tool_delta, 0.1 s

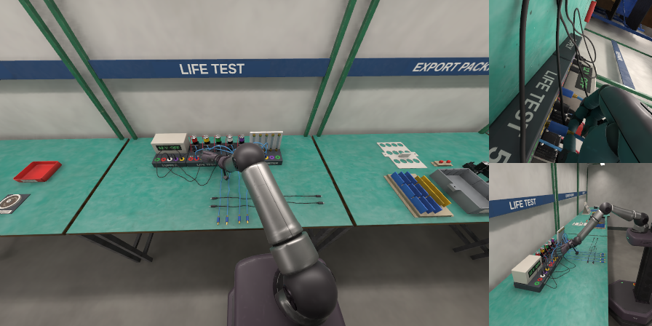R -228 707 719, -23 32 92, -97 -5 -23, 0, tips 18 35 106, 19 50 108, 7 44 67, -10 40 60, -21 41 54. Base. Camera 786, 0 74 67, 100 0 0

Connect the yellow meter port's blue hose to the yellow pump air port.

R507499502500500500500t503519487i505480484m500500497r500501497l500500498 B500500500
